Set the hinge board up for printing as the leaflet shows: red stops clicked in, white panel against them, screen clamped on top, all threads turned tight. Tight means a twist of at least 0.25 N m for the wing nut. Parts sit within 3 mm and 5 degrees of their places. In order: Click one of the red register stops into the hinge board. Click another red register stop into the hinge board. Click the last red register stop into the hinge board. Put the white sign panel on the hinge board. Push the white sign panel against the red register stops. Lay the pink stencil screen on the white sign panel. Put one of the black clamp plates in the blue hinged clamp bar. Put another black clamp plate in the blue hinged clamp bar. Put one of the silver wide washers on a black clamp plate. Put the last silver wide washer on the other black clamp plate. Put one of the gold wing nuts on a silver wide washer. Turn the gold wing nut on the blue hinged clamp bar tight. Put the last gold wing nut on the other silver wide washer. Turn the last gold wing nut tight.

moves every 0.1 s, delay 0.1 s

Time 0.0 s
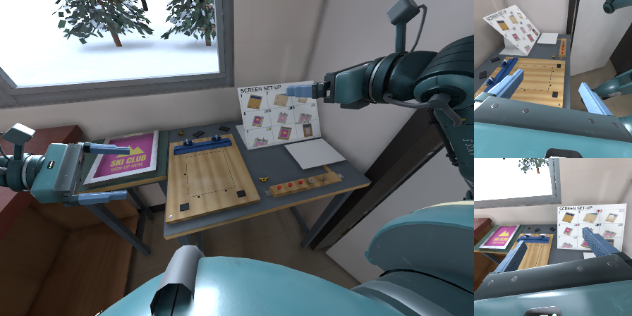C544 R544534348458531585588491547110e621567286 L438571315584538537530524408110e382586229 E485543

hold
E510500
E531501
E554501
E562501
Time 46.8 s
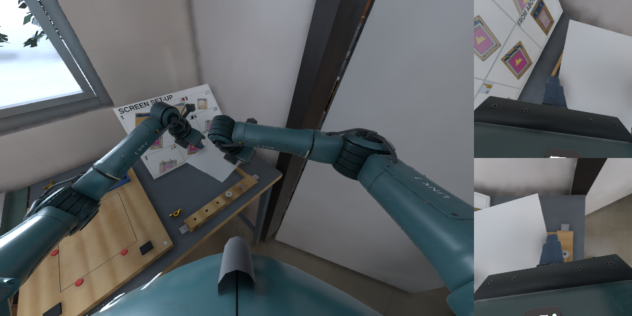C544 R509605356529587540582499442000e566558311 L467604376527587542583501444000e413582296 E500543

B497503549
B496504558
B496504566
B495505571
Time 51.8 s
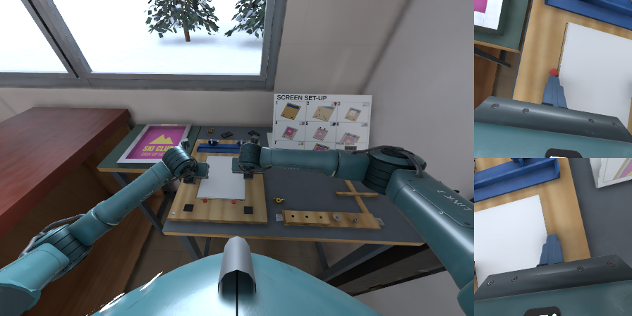C544 R512624359502586551600501495000e581565307 L465623355504586550600499494000e409596279 E500543

hold
hold
R501501501 L499501500500499501500
R499500502500500500500 L501499500
R497500503 L504499500
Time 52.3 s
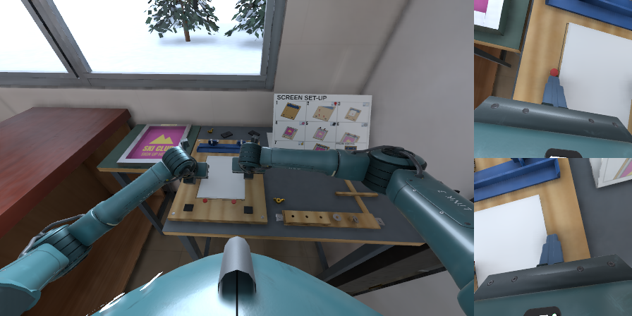C544 R512624359502586550600500495000e582564307 L465623355503586550600499495000e409596279 E500543

R496500501 L505499500
R495500499 L503500498
R494500497 L501500497
R493500495 L501499497
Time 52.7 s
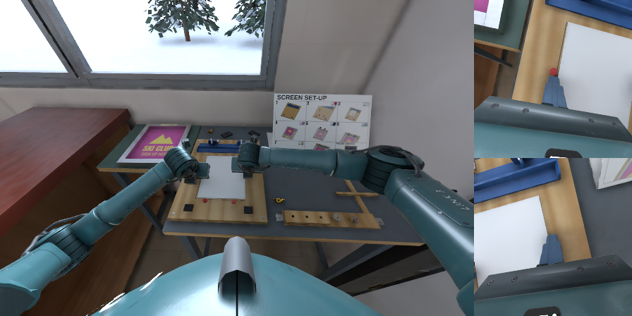C544 R512623360503586551600500495000e581565307 L465623354502586550600501496000e410596280 E500543

R493500495 L501499497
L502500498
L502500498
R499499497 L499499498
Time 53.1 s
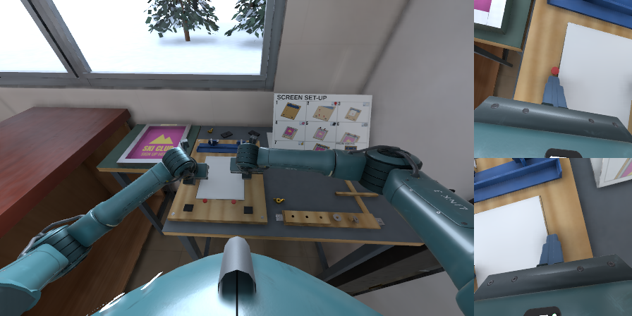C544 R511624359503586551600500495000e580565307 L465623354502586550600501496000e409596279 E500543

R502498496 L496498498
R503498498 L496498499
R502499500
L499500501
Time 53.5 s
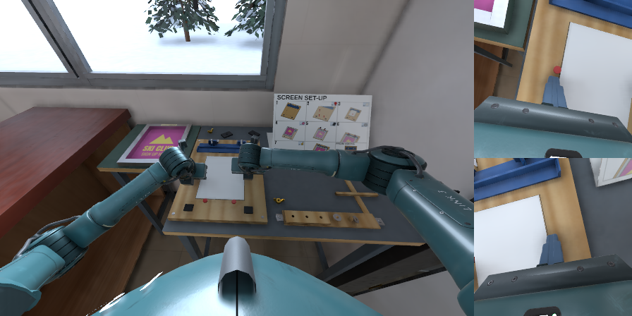C544 R512623358502586551600501495000e582565307 L464622353503586550600500495000e408596278 E500543

hold
hold
hold
R501490501 L500491501
R503480505500501500513 L501481505501500500513
